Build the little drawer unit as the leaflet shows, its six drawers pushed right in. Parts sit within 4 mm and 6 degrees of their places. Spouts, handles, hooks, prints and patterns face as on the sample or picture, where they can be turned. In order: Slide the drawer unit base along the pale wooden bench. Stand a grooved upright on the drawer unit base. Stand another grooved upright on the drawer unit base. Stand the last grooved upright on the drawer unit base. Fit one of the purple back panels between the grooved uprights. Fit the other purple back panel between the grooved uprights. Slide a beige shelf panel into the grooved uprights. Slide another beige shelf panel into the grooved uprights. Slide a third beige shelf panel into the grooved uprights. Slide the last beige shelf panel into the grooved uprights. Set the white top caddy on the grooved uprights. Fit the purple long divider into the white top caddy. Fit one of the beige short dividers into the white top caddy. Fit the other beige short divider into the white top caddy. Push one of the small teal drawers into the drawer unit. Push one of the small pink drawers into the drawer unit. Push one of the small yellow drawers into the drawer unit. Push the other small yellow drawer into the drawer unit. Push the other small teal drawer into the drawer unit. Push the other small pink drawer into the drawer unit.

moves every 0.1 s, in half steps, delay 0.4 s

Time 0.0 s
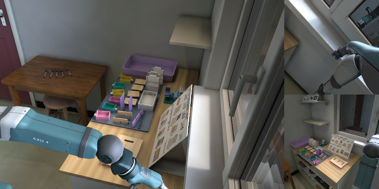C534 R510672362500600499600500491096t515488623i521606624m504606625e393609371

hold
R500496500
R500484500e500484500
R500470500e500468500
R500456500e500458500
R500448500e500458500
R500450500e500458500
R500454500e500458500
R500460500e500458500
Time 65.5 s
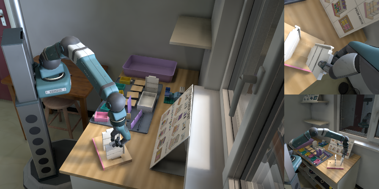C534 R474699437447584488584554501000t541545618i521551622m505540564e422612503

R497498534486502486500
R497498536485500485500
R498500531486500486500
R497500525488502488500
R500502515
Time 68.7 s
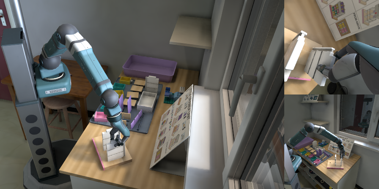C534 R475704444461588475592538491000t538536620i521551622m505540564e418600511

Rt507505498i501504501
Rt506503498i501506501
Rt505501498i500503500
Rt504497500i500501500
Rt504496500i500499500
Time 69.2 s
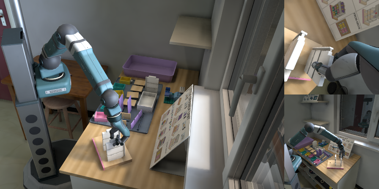C534 R475704444461588475592539491000t553533617i520544620m505540564e418600511

Rt504495500
Rt503497500
Rt502498500
Rt502499500
R500502500
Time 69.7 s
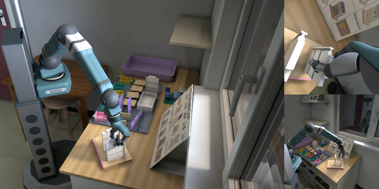C534 R475704444461588475592539491000t561531615i521548621m505540564e418600511

Rt502500499
hold
Rt502500499
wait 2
R499486498t501500500
R499468498
R499452498
R497446499501498502500
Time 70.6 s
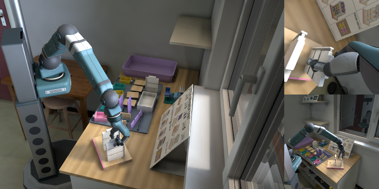C534 R475705444461588475592539491000t566528614i521547621m505540564e418600511

R487460505508488514500
R475484513517476525500
R468500516522466532500
R465506515526462532500
R472510511521470526500
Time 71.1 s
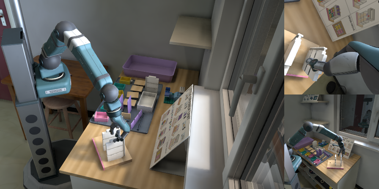C534 R475696443460588475592539492001t567528614i521547621m505540564e416597513

R483516507515482515500
R493520503
R498520501
R498514501
hold
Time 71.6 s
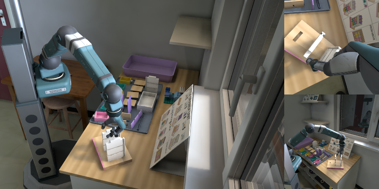C534 R467694447446581477577559524000t567528614i521547621m505540564e418602509

R500500500500500500500
hold
R501500502
R498500505
R497500508
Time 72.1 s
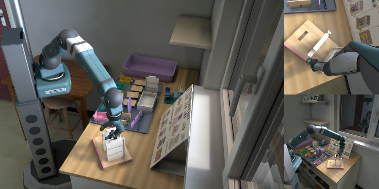C534 R466698447444580478575560529000t567528614i521547621m505540564e419604507

R498506505
R499512503
R500516500
R500516500
R497522499
R496526500
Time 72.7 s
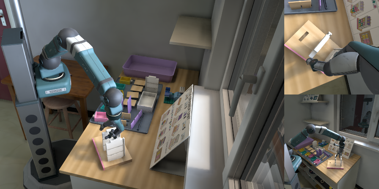C534 R466699448444580478575560529000t567528614i521547621m505540564e419604508

R496528500503500503500m500503505
R493528499m500503505
R492528497
R490528498
Rm500502505
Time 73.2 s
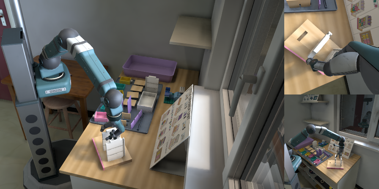C534 R466700449445580477575559528000t567528614i521547621m506539561e420604508

hold
R490526498
R490518498
R492506497
R494492496m499503505
R498478496m499503505
R501472497m500503504
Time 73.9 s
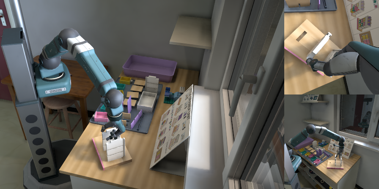C534 R467701449446580476575559528000t567528614i521547621m506538560e420604508

R502474499m501500500
R503486501m501499498
hold
R500500500
hold
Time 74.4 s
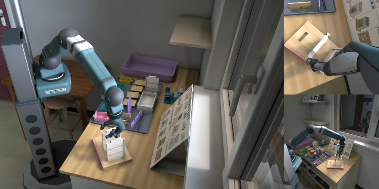C534 R466696448444580478575560529001t567528614i521547621m505542567e419604508

R500500500500498500500
R505500502499490498500
R509500507497480497500
R516502513494466496500
R522502517493452494500
R525502518491446495500
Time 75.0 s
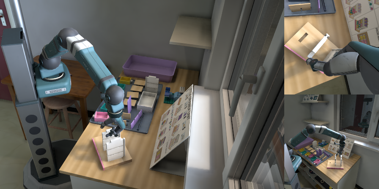C534 R467695448444580478574560529001t567528614i521547621m506541565e419604508

R524502516491446495500
R518502512492458497500
R512502508495472498500
R506502504497486499500
hold
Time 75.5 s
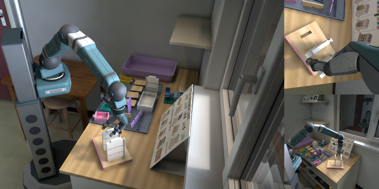C534 R472695451458580457563560550001t567528614i521547621m506541565e420600513

hold
R503488507500498500500
R507478523500494500500
R517484558501482502500
R527496591501470502500
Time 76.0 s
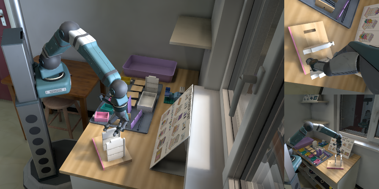C534 R475696452471579445551561561001t567528614i521547621m506541565e420598515

R537502615501462502500
R539502627501458502500
R540502628502456504500
R541502630502456504500
R541502630500454504500
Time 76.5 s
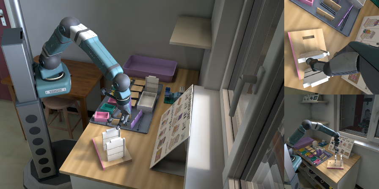C534 R479693463478578442543561567001t567528614i521547621m506541564e419594521

R540502628499454503500
R540504628499454503500
R540504628500454504500
R541502626500454504500
R541502626499454503500
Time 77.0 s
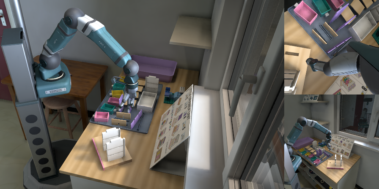C534 R491693497500578438511562578001t567528614i521547621m506541564e421588537

R539502627499454503500
R541502626499456503500
R541504626499456503500
R541504626499456503500
R540502624499458503500
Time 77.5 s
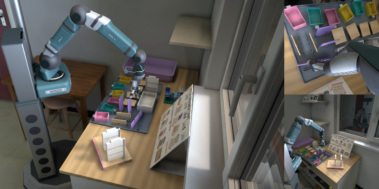C534 R502694531524578443476562575001t567528614i521547621m506541564e425588551

R542502623500460500500
R543502625500460500500
R542502621499462503500
R539502616499464503500
R534504603500468500500
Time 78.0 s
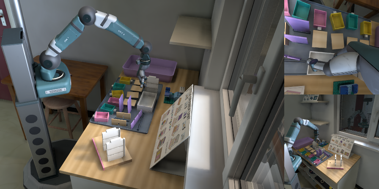C534 R514695565543579456447561559001t567528614i521547621m506541564e432594564

R526502574500478500500
R517500545500486500500
R508500520
hold
R500500500
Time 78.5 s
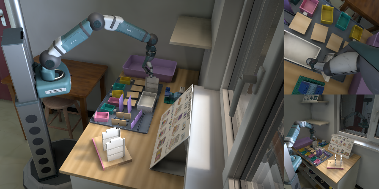C534 R525695597553580472429560537001t567528614i521547621m506541564e439606579

hold
Rt495487502
Rt493499503
Rt491519501
Rt494521499
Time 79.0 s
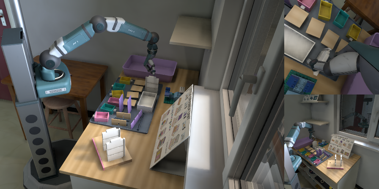C534 R527695603555580475427560533001t567528614i521547621m506541564e441610582

Rt495521497
Rt497512498
hold
Rt499503499
Rt499501500
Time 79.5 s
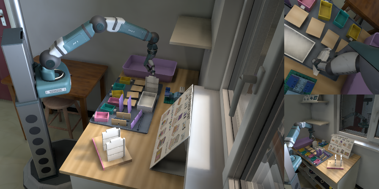C534 R527695603555580475427560533000t557541616i521547621m506541564e441610582

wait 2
R500508500500498500500
R499516498
R499526498
R500532500
R500528500
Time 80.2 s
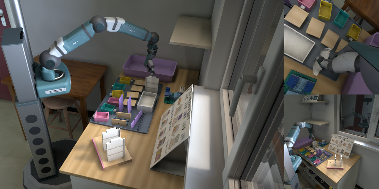C534 R527696603555580475427560533000t554550615i521547621m506541564e441610582

R500520500
R500510500
R500504500
hold
hold
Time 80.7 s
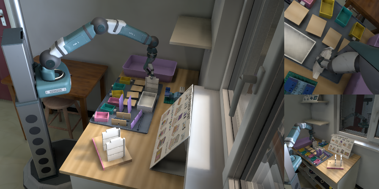C534 R527702603555580476427560532000t554550615i521547621m506541564e442612582

Rt484502503
hold
Rt484502502
Rt484500502
Rt484498503
Rt484499503
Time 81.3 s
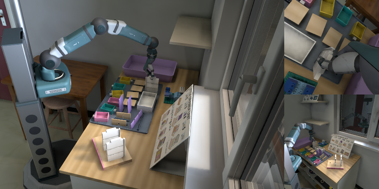C534 R527703603555580476427560532000t547550616i521547621m506541564e443612582

Rt484500502i500500501
Ri501501501
hold
hold
hold
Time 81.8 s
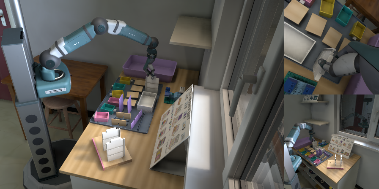C534 R527703603555580476427560532000t545548617i520547621m506541564e442612582

hold
hold
R500484500
R501464502
R502442504
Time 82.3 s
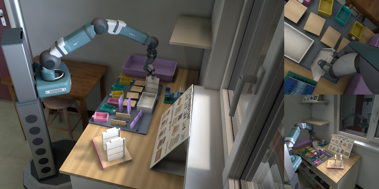C534 R527703603555580476427560532000t543546618i520546621m506541564e442612582

R500432500500502500500
R491444482500512500500
R478458457500522500500
R463462427500536500500
R454458404500546500500
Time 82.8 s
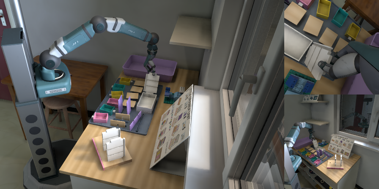C534 R527695604555580476427560532000t541545619i521551623m506541564e441610582

R446454390500554500500
R444452387500558500500
R445452384500560500500
R446454386500560500500
R450460389500560500500
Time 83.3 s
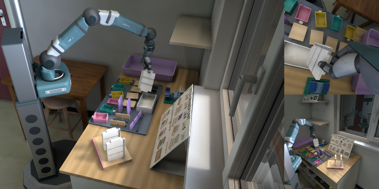C534 R519683586547579461440561552000t541544619i521551623m506541564e434598574

R452468394500558500500
R463482416500546500500
R471494434500536500500
R471502434500538500500
R465506419500546500500
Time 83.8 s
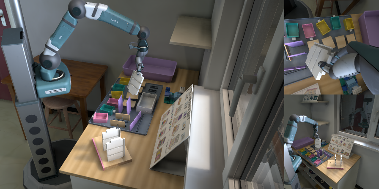C534 R503671555521579443477561576000t541544619i521551623m506541564e420584561

R456516399502558499500
R450528384502566499500
R448536381502570499500
R448542379502570499500
R448546379501570497500
